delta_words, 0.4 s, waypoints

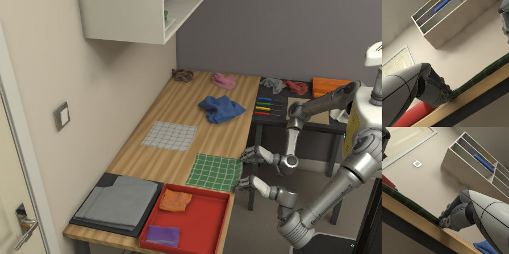R 267 1174 1581, -85 49 21, -47 -87 12, 0, tips 18 46 135, 25 56 136, 7 56 136, -11 51 131. L 216 1176 1367, -84 49 21, 48 87 -12, 0, tips 17 -41 135, 26 -52 135, 9 -54 137, -11 -51 132. Base. Camera 1195, 0 53 85, 100 0 0

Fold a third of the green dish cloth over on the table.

R left 23 up 22 away 7 tipnear 3 tipright 11 open 1t503530486i495479491m499490495 L left 25 up 25 away 6 tipnear 3 tipright 10t504467485i494517493m497511494r500500500 B500500500
